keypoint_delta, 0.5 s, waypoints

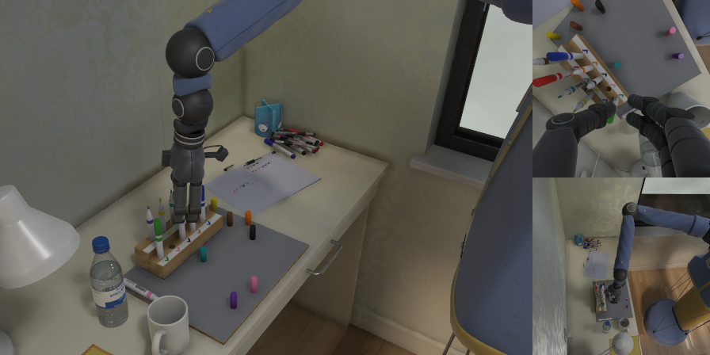R -163 726 955, -15 99 5, 29 9 -95, 16, tips 0 -20 177, 15 19 178, -15 19 178. Base. Camera 922, 2 56 83, 100 -3 0

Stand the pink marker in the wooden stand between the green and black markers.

R430600427460486513497501530t500500500i500501500m500500500 B500500500
